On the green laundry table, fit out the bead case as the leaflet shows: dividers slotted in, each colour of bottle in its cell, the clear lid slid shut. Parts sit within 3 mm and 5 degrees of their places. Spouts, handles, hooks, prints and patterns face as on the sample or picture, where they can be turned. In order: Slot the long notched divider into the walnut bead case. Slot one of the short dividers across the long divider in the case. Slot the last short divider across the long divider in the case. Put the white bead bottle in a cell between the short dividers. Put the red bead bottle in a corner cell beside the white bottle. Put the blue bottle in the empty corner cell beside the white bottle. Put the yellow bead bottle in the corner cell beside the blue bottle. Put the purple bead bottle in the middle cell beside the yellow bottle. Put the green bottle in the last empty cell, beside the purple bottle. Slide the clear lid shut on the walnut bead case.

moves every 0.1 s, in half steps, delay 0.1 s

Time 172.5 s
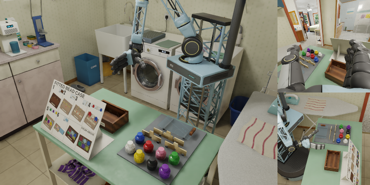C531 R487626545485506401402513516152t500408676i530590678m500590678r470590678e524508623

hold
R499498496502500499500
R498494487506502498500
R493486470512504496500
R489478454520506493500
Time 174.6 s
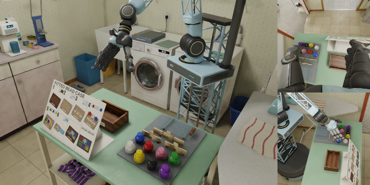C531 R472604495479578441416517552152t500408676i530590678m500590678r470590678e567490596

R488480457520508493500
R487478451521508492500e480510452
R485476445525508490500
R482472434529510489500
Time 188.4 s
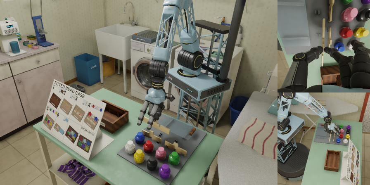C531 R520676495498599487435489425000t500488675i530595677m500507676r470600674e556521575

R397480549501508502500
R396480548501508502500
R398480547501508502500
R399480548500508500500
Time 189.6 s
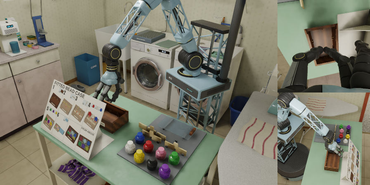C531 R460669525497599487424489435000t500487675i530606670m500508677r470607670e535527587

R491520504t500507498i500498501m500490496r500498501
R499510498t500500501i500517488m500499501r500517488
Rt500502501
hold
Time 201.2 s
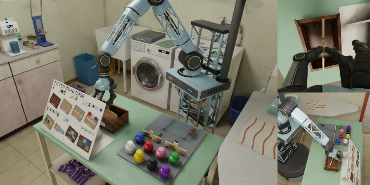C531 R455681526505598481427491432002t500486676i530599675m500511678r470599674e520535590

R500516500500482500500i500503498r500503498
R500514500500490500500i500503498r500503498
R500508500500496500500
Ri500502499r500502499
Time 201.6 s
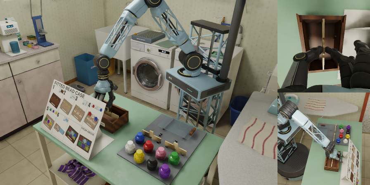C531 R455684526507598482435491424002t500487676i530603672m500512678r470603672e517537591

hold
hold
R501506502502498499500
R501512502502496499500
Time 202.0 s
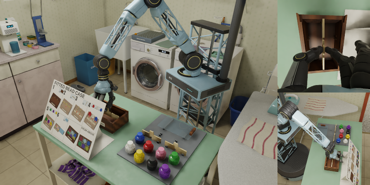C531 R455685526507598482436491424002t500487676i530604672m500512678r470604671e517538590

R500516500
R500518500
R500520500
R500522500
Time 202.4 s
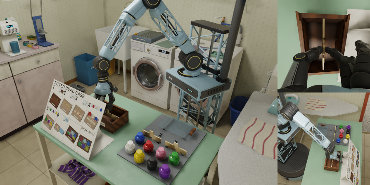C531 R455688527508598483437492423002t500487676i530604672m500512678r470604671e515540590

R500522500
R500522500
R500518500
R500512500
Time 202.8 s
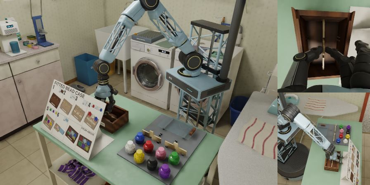C531 R455693527508598483437492423002t500487676i530604672m500512678r470604671e512542589

R501506502
hold
hold
R500502500
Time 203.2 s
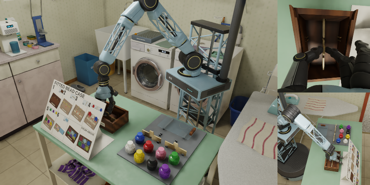C531 R455694527508598483437492423002t500487676i530604672m500512678r470604671e512542589

hold
R504500505
R508500511
R513500518
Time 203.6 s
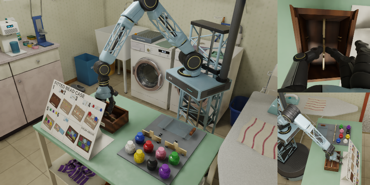C531 R456694527508598483437491423002t500488676i530604672m500514679r470604671e513542589

R515500521t500502499i500501499r500501499
R518500524t500501499
R519502523
R519502523r500501500
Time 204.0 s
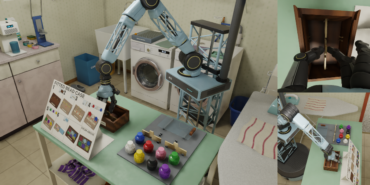C531 R458693531508598482437491423007t500490674i530605671m500520681r470605670e515540592

R515504521
R511504515r500499501
hold
hold
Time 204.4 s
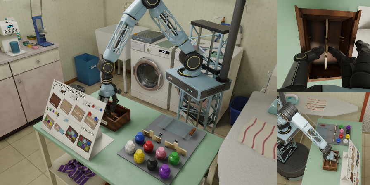C531 R460694533508598482437491423006t500490674i530605671m500520680r470606670e515539593

R505502506
hold
hold
hold
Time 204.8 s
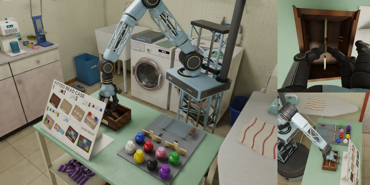C531 R460694533508598482437491423003t500490674i530605671m500516680r470605671e515539593

R501502504502500499500
Rt500501500
Rm500491497
Rm500492497
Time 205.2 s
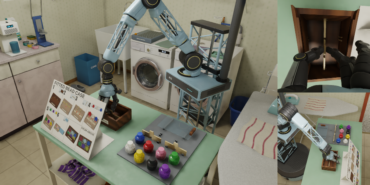C531 R460694533508598483437492423002t500489675i530605671m500514679r470605671e515539592

R501500502
Rm500496498
R498500497t500501500m500499500
R496500495t500499500m500501500
Rm500501500
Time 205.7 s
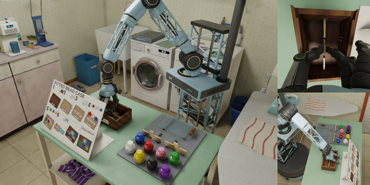C531 R460694533508598483437492423003t500489675i530605671m500515679r470605671e515539592

Rt500499500m500501500
Rt500499500m500502500
Rt500496500m500504500
R500496500t500493500i500509495r500509495
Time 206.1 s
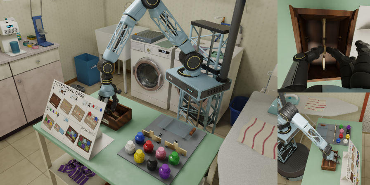C531 R460694533508598483437492423006t500487675i530605671m500517679r470605671e515539592

R498490501t500493500i500513492m500502499r500514491
R494482505i500514490r500514490
R487472509i500510492
R482458516i500507494r500505495
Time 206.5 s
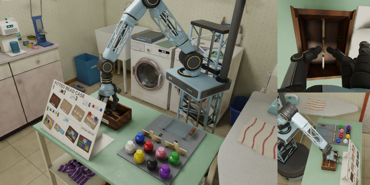C531 R459691533508598483437492423015t500481675i530618663m500519678r470619662e517538593

R480448517i500505496r500505496
R483446514r500505496
R489458508r500503497
R495478504r500503497
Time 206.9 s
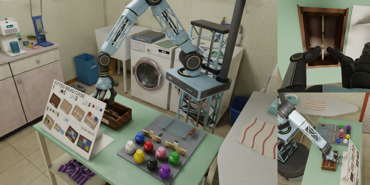C531 R455681536508598483437492423016t500480675i530625657m500519678r470623659e521534596

Rr500502498
hold
Rm500499500
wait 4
R510500493500496500500t500496500m500503500
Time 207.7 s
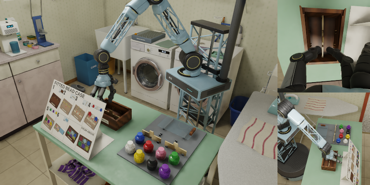C531 R455679537508598483437492423015t500480675i530624657m500518678r470624657e521534596

R521500485500490500500t500493500m500507500
R539500469500482503500t500491500m500509500
R556500457501476504500
R570500447501470504500
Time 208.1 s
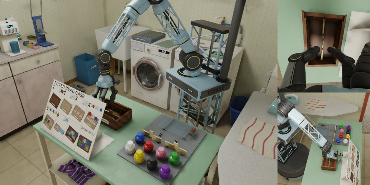C531 R460679532509598483444491417028t500473675i530624657m500525678r470625657e524533594

R577500439501466504500
R579500438501464504500
R580500440501464504500
R578500441500464503500
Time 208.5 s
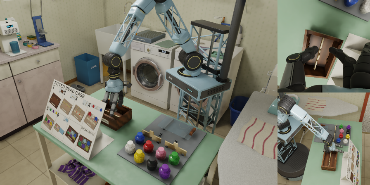C531 R476679520509599486466490406033t500471675i530624657m500527678r470625657e529530589

R577500442500464503500
R574498442501462504500
R575498443501462504500
R575500443500464503500
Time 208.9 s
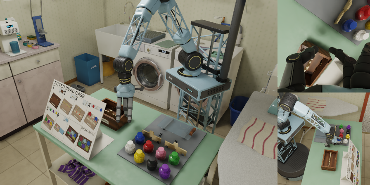C531 R492679507509599489493490401034t500471675i530624657m500527678r470625657e532529583

R573500445500466503500
R574500442501464504500
R574500442501464504500e508506470
R575500443501464504500
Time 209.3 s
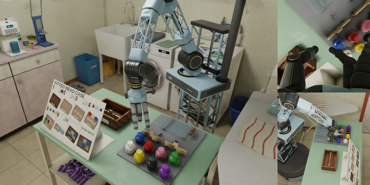C531 R507679495509599492519491402034t500471675i530624657m500527678r470625657e535530576

R573500445500464503500
R577500442500462503500
R577500442500464503500
R577500442499464506500
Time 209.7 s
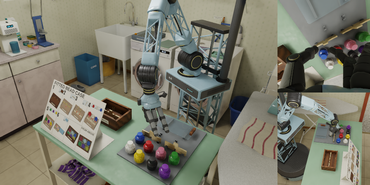C531 R523680483508600495545492411034t500471675i530624657m500527678r470625657e536532568

R578498441499464506500
R579500438501464504500
R579502438500464503500
R575504443500468503500
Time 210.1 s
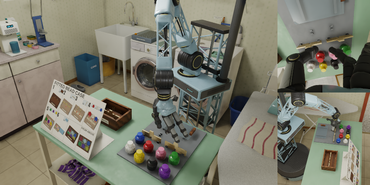C531 R539680470505600497567494426034t500471675i530624657m500527678r470625657e539534558

R566506452500472503500
R545512467500480503500
R523516481498490501500
R508510494
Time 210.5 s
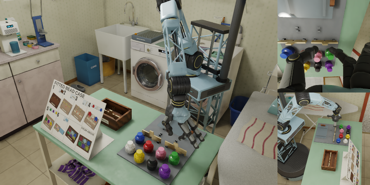C531 R550682461503600498579496439034t500471675i530624657m500527678r470625657e541538550

hold
hold
hold
hold
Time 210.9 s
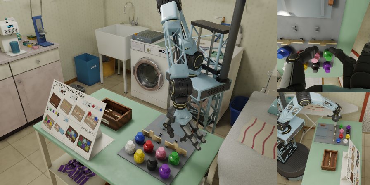C531 R551682461504600497579495439034t500471675i530624657m500527678r470625657e541538550

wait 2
R498510501
R498522501500498500500
R497538500
R497544500
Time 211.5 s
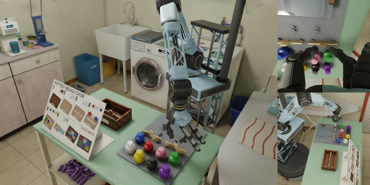C531 R550687461504600497580496440034t500471675i530624657m500527678r470625657e540540548

R500540500
R500528500
R498514501
hold
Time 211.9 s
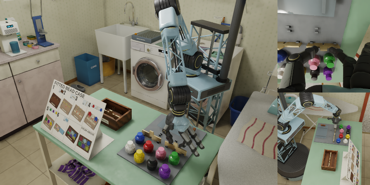C531 R550693461504600498580496440033t500471675i530624657m500527678r470625657e538542545

R501502502
Rt500499501
Rt500500501m500498500
Rt500503501m500495500
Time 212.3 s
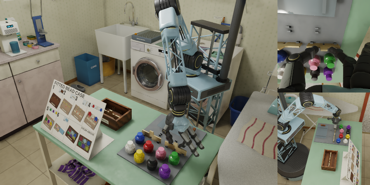C531 R550693461503600498580496440033t500471675i530624657m500527678r470625657e539542545

Rt500507501m500491500
Rt500509500m500495500
Rt500505500m500499500
Rt500505500
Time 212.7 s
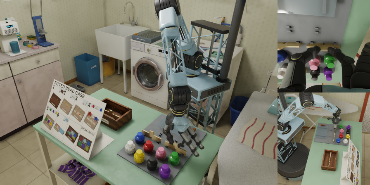C531 R550693461503600498580496440022t500478676i530624657m500523679r470625657e539542545

Rt500501499m500494498r500499501
Rt500503498i500496503m500488496r500493506
Rt500504498i500491507m500486496
Rm500488496r500492506
Ri500492506r500492506
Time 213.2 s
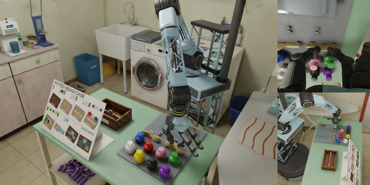C531 R550693461503600498580496440019t500478675i530618662m500520678r470619662e539542545

Ri500492506m500490497r500492506
Ri500492505r500492505
R500500500i500492505r500492505
R500490500i500492505r500492505
